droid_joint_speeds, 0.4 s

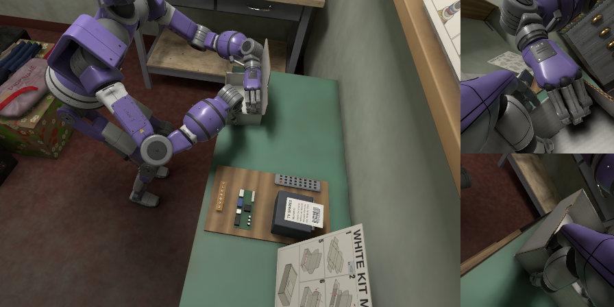R joints 79 32 -54 103 71 -76 -59, 494 -40 782, 31 -5 -95, -29 95 -15, 6, tips 14 44 123, 21 66 124, 4 65 125, -12 63 121. L joints 67 27 -32 94 84 -65 -51, 537 13 829, 15 -39 -91, -14 90 -41, 55, tips 15 -13 124, 21 -84 125, 4 -84 124, -13 -81 121. Torso joints 341. Base. Camera 572 -832 1674, -6 58 -81, 98 18 5

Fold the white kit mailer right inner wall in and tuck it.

[0.00, 0.00, 0.00, 0.00, 0.00, 0.00, 0.00, 1.00, 0.000, 0.000, 0.000, 0.000, 0.000, 0.000, 0.000, 0.000, 0.000, 0.000, 0.000, 0.000, 0.00, 0.00, 0.00, 0.00, 0.00, 0.00, 0.00, 0.59, 0.000, 0.000, 0.000, 0.000, 0.004, 0.000, 0.002, 0.007, 0.002, 0.000, 0.000, 0.000, 0.000, 0.000, 0.000, 0.000]
